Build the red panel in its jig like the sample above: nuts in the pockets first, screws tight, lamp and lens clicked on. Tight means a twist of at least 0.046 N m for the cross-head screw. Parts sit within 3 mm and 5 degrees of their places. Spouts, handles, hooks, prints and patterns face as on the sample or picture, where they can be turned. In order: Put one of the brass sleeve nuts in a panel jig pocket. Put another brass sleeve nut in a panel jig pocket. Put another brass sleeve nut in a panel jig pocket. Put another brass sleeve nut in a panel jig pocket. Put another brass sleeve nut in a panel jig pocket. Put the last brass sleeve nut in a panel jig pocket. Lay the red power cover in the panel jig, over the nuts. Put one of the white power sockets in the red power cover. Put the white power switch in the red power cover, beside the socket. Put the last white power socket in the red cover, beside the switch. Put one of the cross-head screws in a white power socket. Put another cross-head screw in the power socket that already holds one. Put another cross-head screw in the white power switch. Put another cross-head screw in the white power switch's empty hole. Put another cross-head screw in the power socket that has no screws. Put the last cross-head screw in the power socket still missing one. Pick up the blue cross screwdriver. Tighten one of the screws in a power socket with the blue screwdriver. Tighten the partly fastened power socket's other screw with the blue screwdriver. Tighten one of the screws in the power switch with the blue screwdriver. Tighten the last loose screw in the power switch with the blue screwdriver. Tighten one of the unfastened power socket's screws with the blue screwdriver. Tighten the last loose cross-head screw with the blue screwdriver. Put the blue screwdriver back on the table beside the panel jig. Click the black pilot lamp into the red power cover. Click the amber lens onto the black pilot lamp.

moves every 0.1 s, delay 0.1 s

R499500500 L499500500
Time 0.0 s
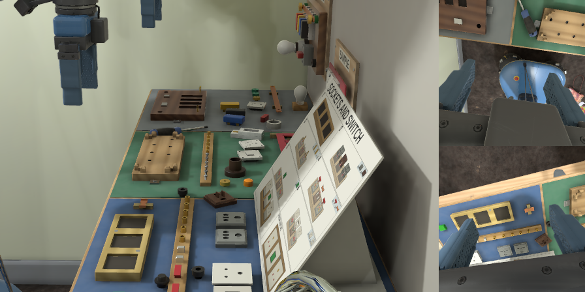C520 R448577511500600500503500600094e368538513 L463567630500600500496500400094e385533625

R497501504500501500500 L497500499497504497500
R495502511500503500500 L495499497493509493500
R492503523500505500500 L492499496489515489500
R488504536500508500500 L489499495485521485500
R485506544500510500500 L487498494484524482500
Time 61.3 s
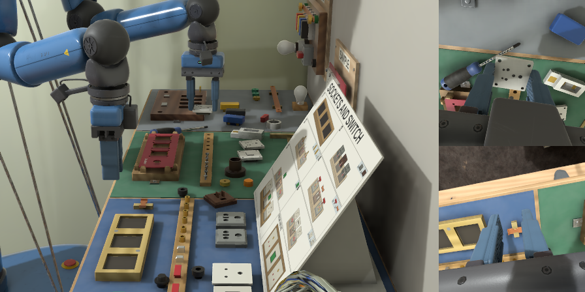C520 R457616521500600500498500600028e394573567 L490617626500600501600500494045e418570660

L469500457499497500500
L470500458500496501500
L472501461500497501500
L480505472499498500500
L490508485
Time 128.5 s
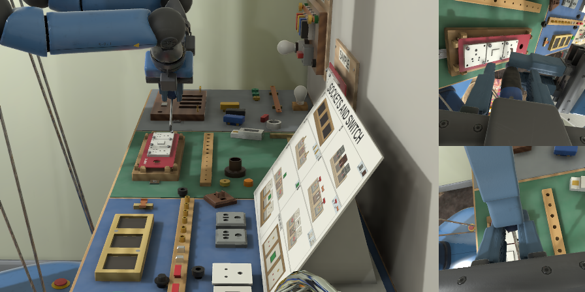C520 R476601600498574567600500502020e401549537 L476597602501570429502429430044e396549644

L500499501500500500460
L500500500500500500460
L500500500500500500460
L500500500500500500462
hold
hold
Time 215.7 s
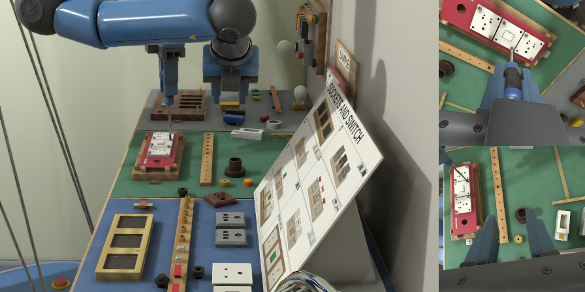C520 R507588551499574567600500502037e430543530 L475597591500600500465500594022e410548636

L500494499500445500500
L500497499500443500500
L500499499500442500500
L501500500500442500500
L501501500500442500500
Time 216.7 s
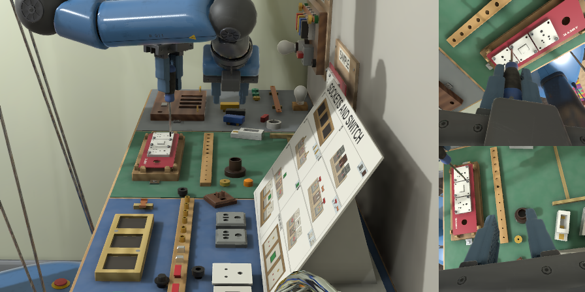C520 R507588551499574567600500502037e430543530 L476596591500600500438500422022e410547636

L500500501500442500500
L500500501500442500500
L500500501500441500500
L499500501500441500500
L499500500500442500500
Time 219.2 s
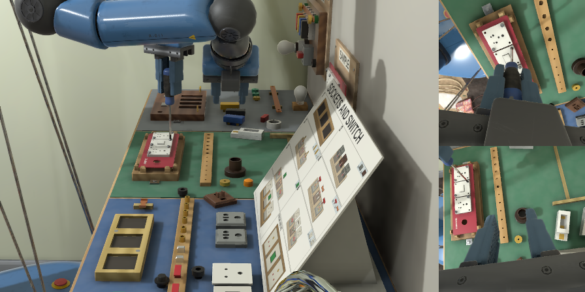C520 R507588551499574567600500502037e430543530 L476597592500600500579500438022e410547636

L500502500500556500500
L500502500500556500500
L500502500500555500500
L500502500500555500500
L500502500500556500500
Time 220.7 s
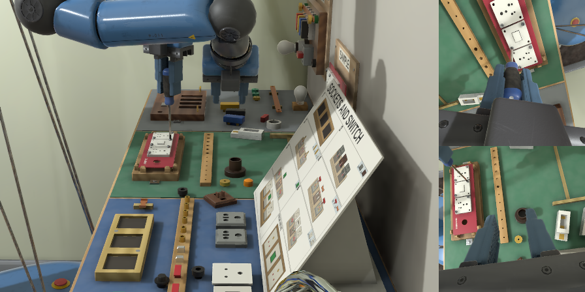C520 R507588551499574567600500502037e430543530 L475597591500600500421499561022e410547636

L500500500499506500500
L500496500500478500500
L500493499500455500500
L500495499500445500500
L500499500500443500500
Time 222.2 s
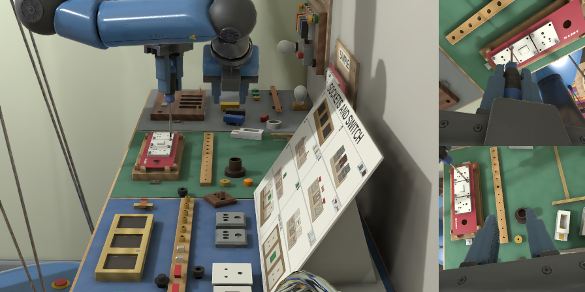C520 R507588551499574567600500502037e430543530 L476596591500600500433500425022e410547636

L499507500500504500500
L500505500500515500500
L500503500500525500500
L500503500500529500500
L500503500500530500500
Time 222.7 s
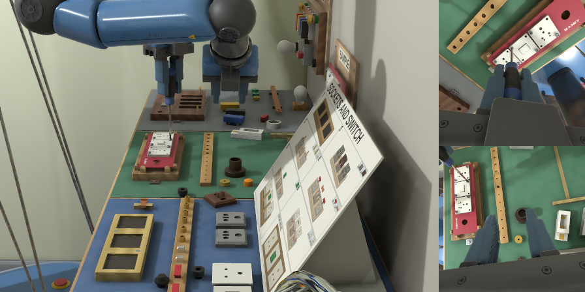C520 R507588551499574567600500502037e430543530 L476597591500600500419500441022e410547636

L500503500500529500500
L500503500500525500500
L500503500500518500500
L500503500500512500500
L500503500500509499500
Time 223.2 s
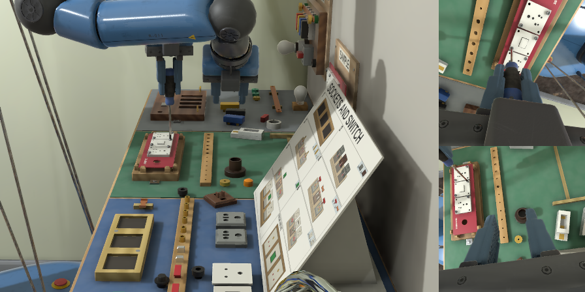C520 R507588551499574567600500502037e430543530 L476597591500600500401500483022e410547636

L499503500499509499500
L500503500499509500500
L500503500500510500500
L500503500500515500500
L500503500500520500500
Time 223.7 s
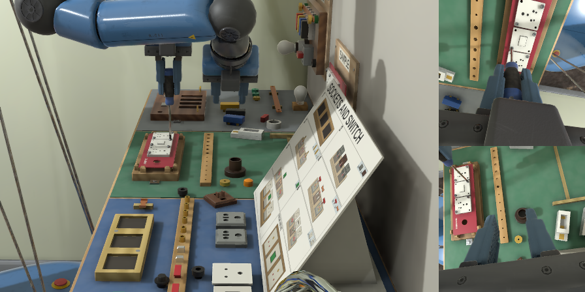C520 R507588551499574567600500502037e430543530 L475597591500600500400500499022e410547636

L500503500500517500500
L500503500499512500500
L500503500499510500500
L500500500500498500500
hold
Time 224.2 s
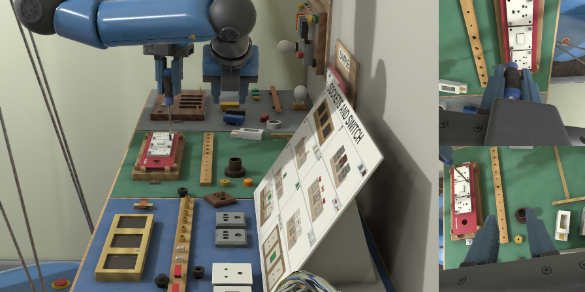C520 R507588551499574567600500502037e430543530 L475597591499600500403499524022e410547636

hold
hold
hold
L500500500500492499500
L500500500500485499500
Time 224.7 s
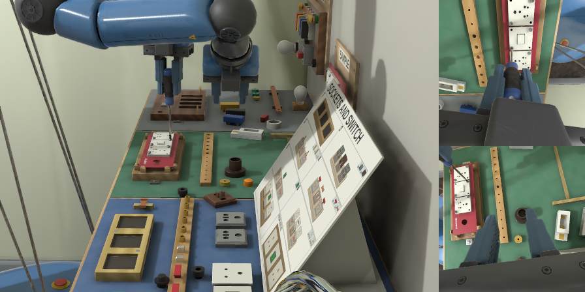C520 R507588551499574567600500502037e430543530 L475597591500600500402499518022e410547636

L500497500500489500500
L500493500500493500500
L500494500500477500500
L498498499500457500500
L496499496500449500500
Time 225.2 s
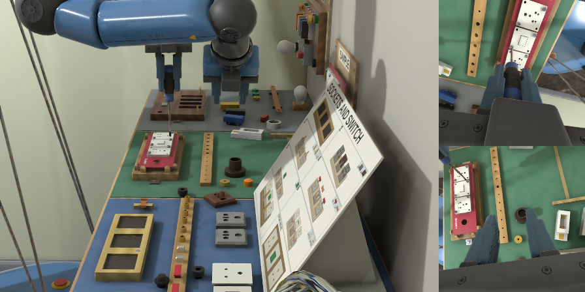C520 R508588551498574567600500502037e430543530 L475595591500600500402500480022e410547636

L495499495500447500500
L494500494500447500500
L492500493500447500500
L491500492500447500500
L491499492499446500500
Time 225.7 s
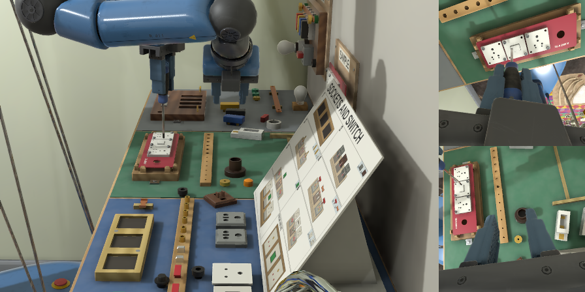C520 R508588551498574567600500502037e430543530 L472595588500600501465500406022e409547636

L491499491499446500500
L492500492500447500500
L493500493500447500500
L494499495500446500500
L495499497500447500500
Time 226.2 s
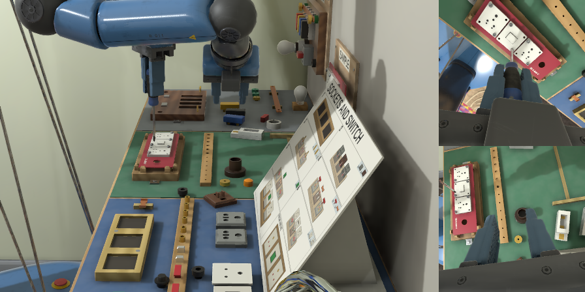C520 R507588551499574567600500502037e430543530 L468595583500600500562500422022e408548635

L497500498500447500500
L498500499500447500500
L499500499500450500500
L499504500500469500500
L500507500500492500500
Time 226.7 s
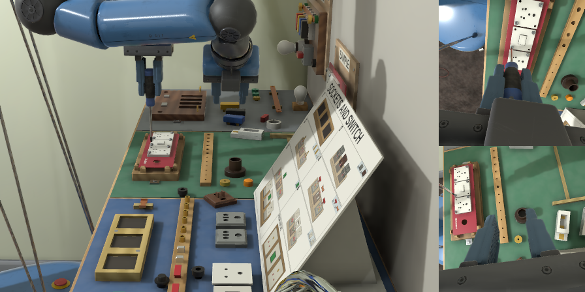C520 R507588551499574567600500502037e430543530 L466596582500600500600500505022e408548635

L500505500500511500500
L500503500500525500500
L500503501499531500500
L500502500499533500500
L500502500500543500500
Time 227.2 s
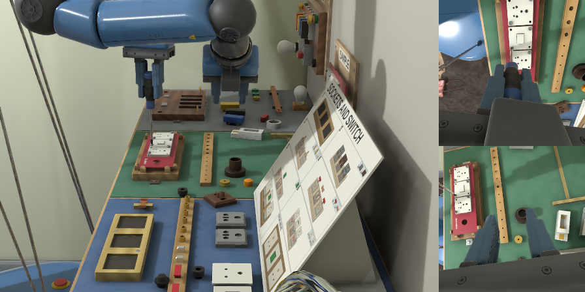C520 R507588551499574567600500502037e430543530 L467597583500600500596500472022e408548636

L500502500500554500500
L500502500500558500500
L500502500500559500500
L500502500500559500500
L500502499500559500500
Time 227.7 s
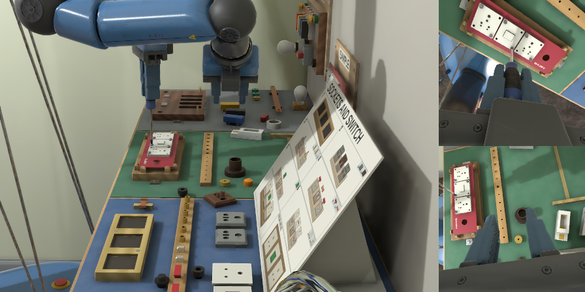C520 R507588551499574567600500502037e430543530 L467597582500600500526500403022e408548636

L500502499500559500500
L500502500500559500500
L500502500500559500500
L500502500500560500500
L500502500500560500500
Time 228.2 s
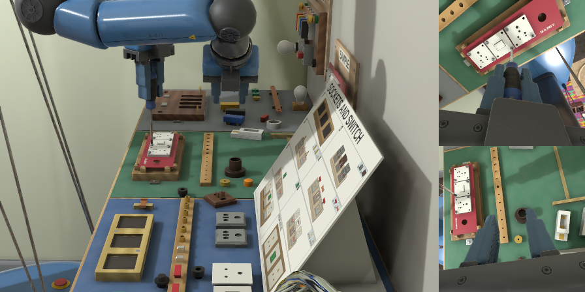C520 R507588551499574567600500502037e430543530 L467597582500600500425500434022e408548635

L500502500500559500500
L499502500500559500500
L499502500500560499500
L499502500500560499500
L500502500500559500500
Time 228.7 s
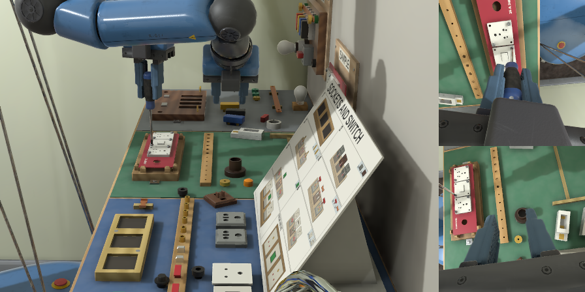C520 R507588551499574567600500502037e430543530 L466597582500600500408500539022e408548635

L500502501500559500500
L500502501499555500500
L500501500499533500500
L500500500500507500500
L500496500500478500500
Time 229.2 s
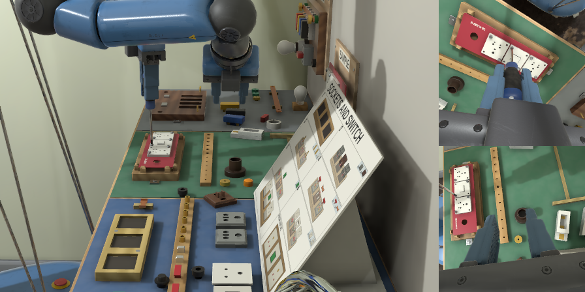C520 R507588551499574567600500502037e430543530 L466597582500600500467500595022e408548636

L500493499500455500500
L500494499500445500500
L501498500500442500500
L501500500500442500500
L501500500500442500500
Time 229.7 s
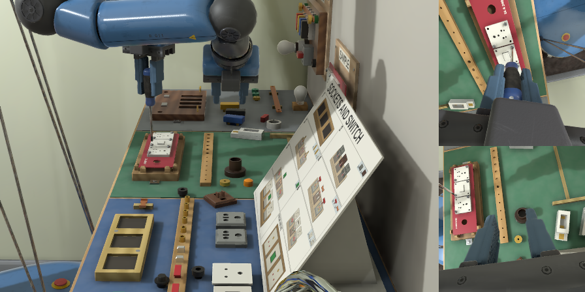C520 R507588551499574567600500502037e430543530 L466595582500600500406500533022e408548635

L500500500500442500500
L500500500500442500500
L500500501500442500500
L501499501500441500500
L500499501500441500500
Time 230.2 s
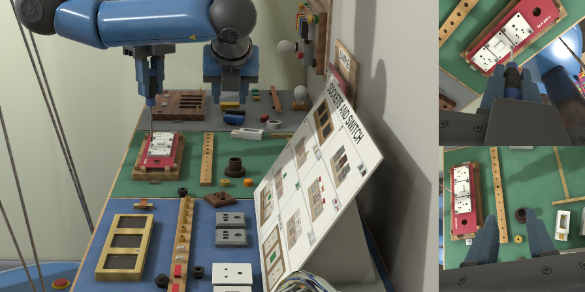C520 R507588551499574567600500502037e430543530 L467595582500600500429500429022e408548635

L500500500500442500500
L500500500500442500500
L500500500500441500500
L499500501500441500500
L499500501500442500500
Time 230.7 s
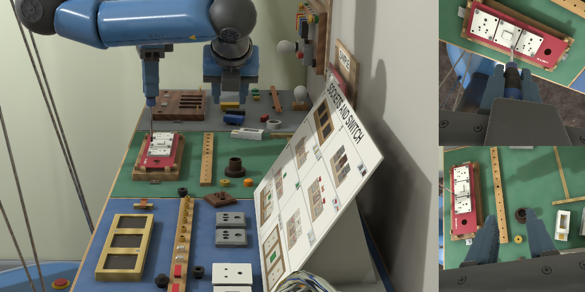C520 R507588551499574567600500502037e430543530 L467596582500600500533500406022e408548635

L499500501500442500500
L500500500500442500500
L500500500500442500500
L499500500500441500500
L499500500500441499500
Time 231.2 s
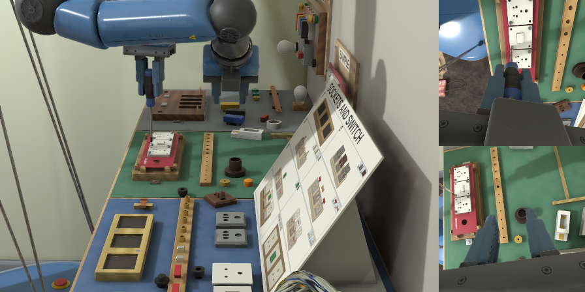C520 R507588551499574567600500502037e430543530 L467596583499600500599501489022e408548635

L499500500500446499500
L499500500500467500500
L499499500500489500500
L500499500500498500500
hold
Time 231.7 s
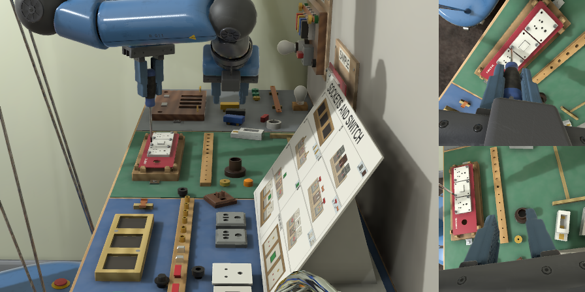C520 R507588551499574567600500502037e430543530 L466596582500600500587500550022e407548636

L500501500
L500504500500501500500
L500506501500506500500
L500504501500526500500
L500502500500547500500
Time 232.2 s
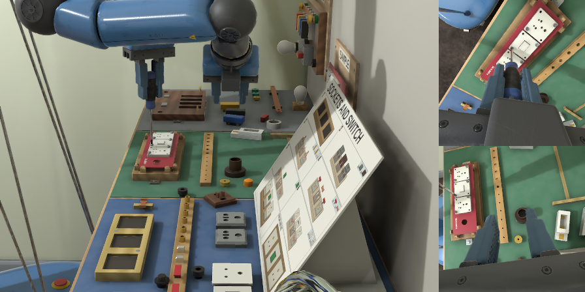C520 R507588551499574567600500502037e430543530 L466597583500600500591500542022e407548636

L500502500500557500500
L501502500500559500500
L501502500500559500500
L500502500500558500500
L500502500500558500500
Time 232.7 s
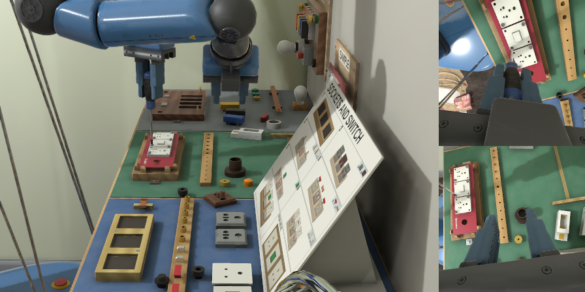C520 R507588551499574567600500502037e430543530 L467597583500600500580500440022e408548636

L500502500500559500500
L500502500500559500500
L500502500500559500500
L500502499500559500500
L500502499500559500500
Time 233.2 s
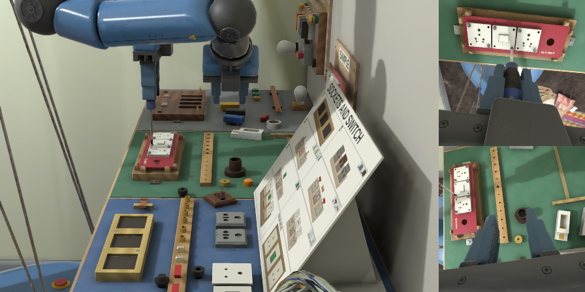C520 R507588551499574567600500502037e430543530 L467597582500600500482500402022e408548635

L500502500500559500500
L500502500500559500500
L499502500500559499500
L499503500500559499500
L499502500500559500500
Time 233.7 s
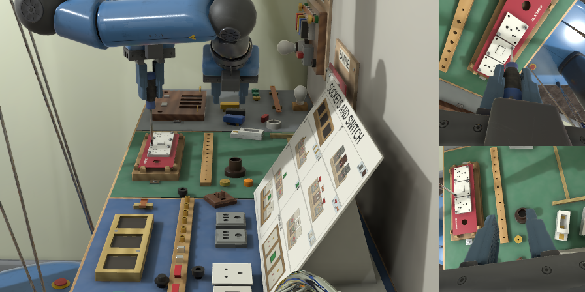C520 R507588551499574567600500502037e430543530 L467597582500600500404500474022e408548635

L500502500500559500500
L500502500500559500500
L500503500500559500500
L499503501500559500500
L499502501499554499500
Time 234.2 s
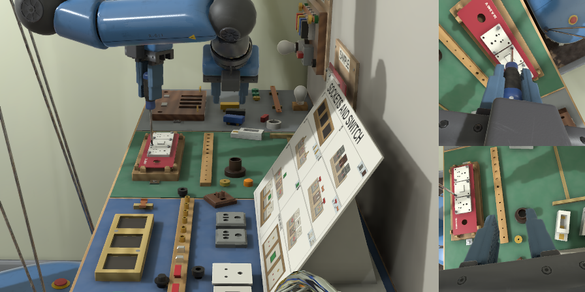C520 R507588551499574567600500502037e430543530 L466597582500600500434499575022e408548635

L500501501499533500500
L500500500500507500500
L500496499500477500500
L500493499500454500500
L500494500500445500500
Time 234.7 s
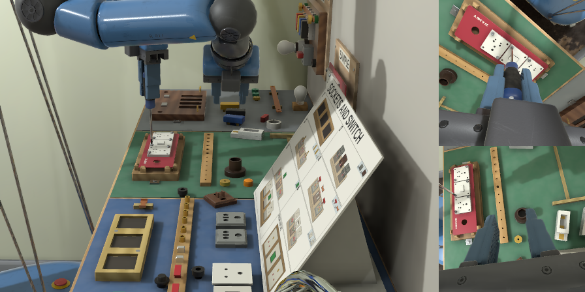C520 R508588551498574567600500502037e430543530 L466596582500600500445500584022e407548636

L500498500500443500500
L501500500500442500500
L501500500500442500500
L501500500500442500500
L500500500500442500500
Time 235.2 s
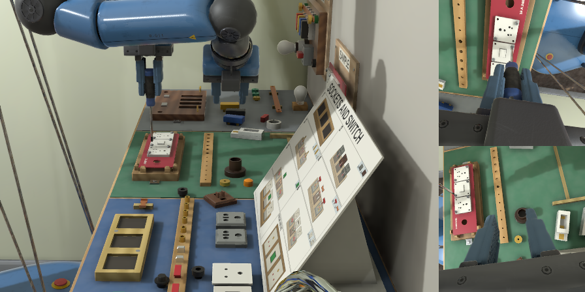C520 R507588551499574567600500502037e430543530 L467595582500600500401500489022e408548635

L500500500500441500500
L500500500500441500500
L501499500500442500500
L501499501500442500500
L500500501500442500500
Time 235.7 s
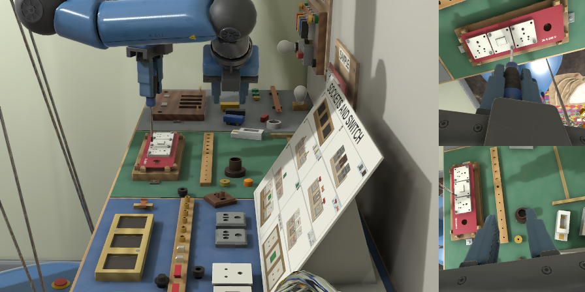C520 R507588551499574567600500502037e430543530 L467595582500600500467500406022e408548635

L499500501500442500500
L499500500500441500500
L500500500500441500500
L500500501500442500500
L499500501500442500500
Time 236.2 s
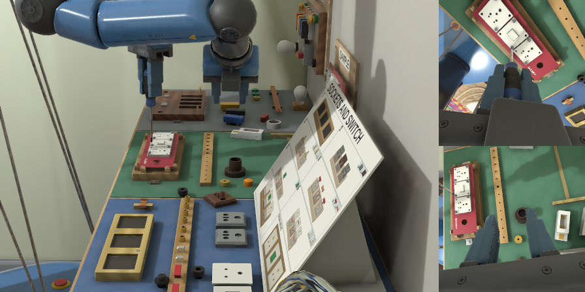C520 R507588551499574567600500502037e430543530 L467596583500600500571501429022e408548635

L499500500500442500500
L499500500500442499500
L499500500500442499500
L499500500500446500500
L499500500500466500500
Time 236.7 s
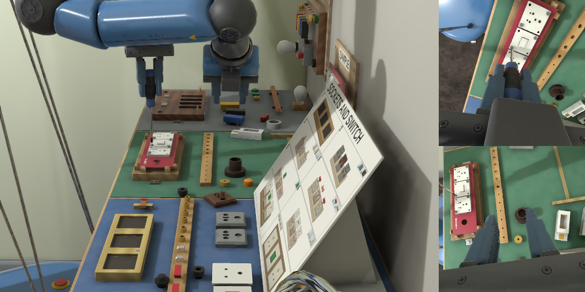C520 R507588551499574567600500502037e430543530 L466596583500600500595500532022e407548636

L500499500500488500500
hold
hold
L500504500500501500500
L500507500500506500500
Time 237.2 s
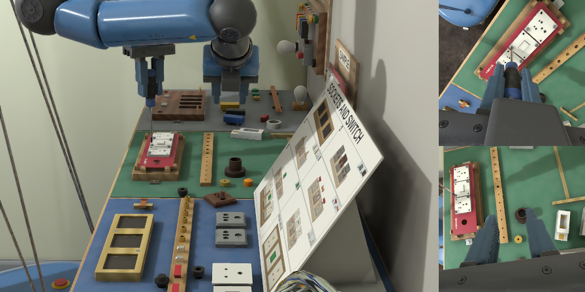C520 R507588551499574567600500502037e430543530 L466596583500600500587500550022e408548636

L500504500500526500500
L500502500500547500500
L500502500500557500500
L500502500500559500500
L500502500500559500500
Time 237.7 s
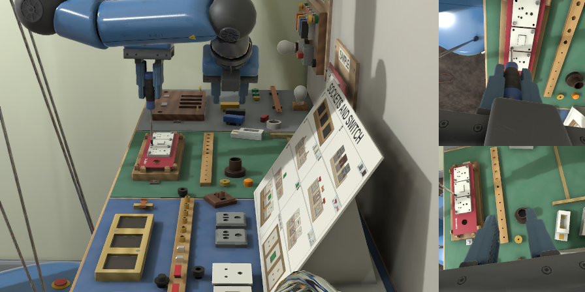C520 R507588551499574567600500502037e430543530 L467597582500600500598500481022e408548635

L501502500500559500500
L501502500500558500500
L500502500500558500500
L500502500500559500500
L500502500500559500500
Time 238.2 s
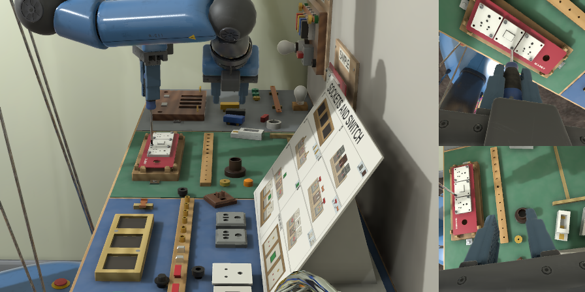C520 R507588551499574567600500502037e430543530 L467597582500600500526500404022e408548635

L500502500500559500500
L500502500500559500500
L500502500500559500500
L500502500500559500500
L499502500500559500500
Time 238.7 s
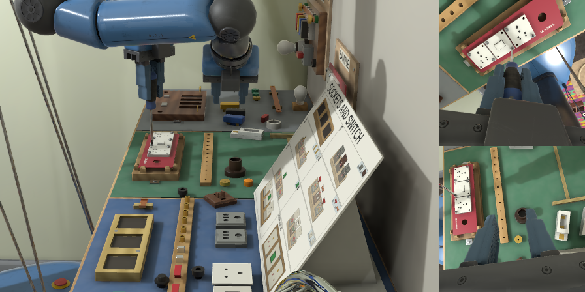C520 R507588551499574567600500502037e430543530 L467597582500600500425500434022e408548635

L499502500500559499500
L499502500500559499500
L500502500500559500500
L500502500500559500500
L499502500500559500500
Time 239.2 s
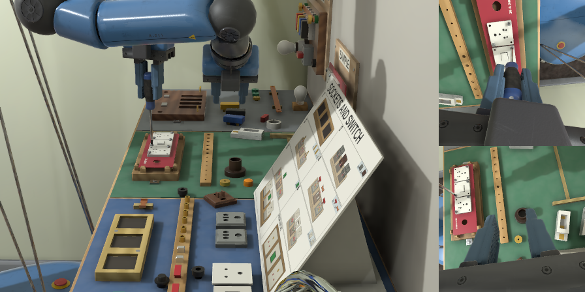C520 R507588551499574567600500502037e430543530 L466597582500600500408500539022e408548635

L499502501500559500500
L500502501499555500500
L500501501499533500500
L500500500500506500500
L500496500500477500500
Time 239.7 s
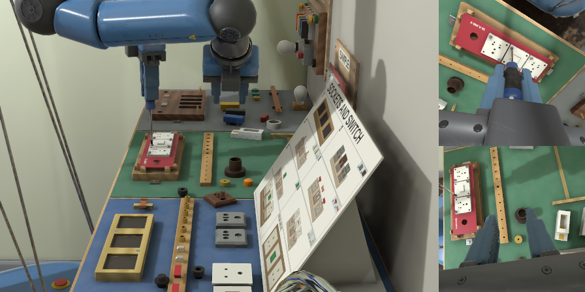C520 R507588551499574567600500502037e430543530 L466597582500600500467500595022e408548636

L500493499500455500500
L500494499500445500500
L500498500500443500500
L500500500500442500500
L501500500500442500500
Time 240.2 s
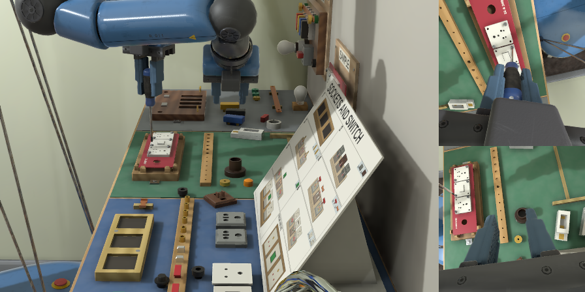C520 R507588551499574567600500502037e430543530 L466595582500600500406500533022e408548635

L501500500500442500500
L501500500500441500500
L500500500500441500500
L500500500500442500500
L500500501500442500500
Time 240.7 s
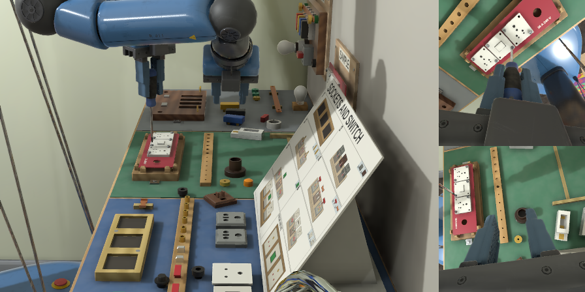C520 R508588551499574567600500502037e430543530 L467596582500600500430500429022e408548635

L500499501500442500500
L500499501500442500500
L500500500500442500500
L500500500500441500500
L500500501500441500500
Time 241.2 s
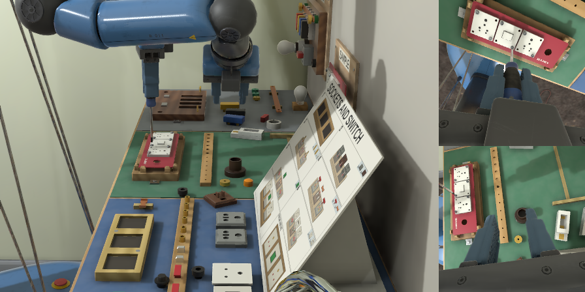C520 R507588551499574567600500502037e430543530 L467596582500600500533500406022e408548635

L499500501500442500500
L499500500500442500500
L499500500500442500500
L499500500500441500500
L499500500500441499500
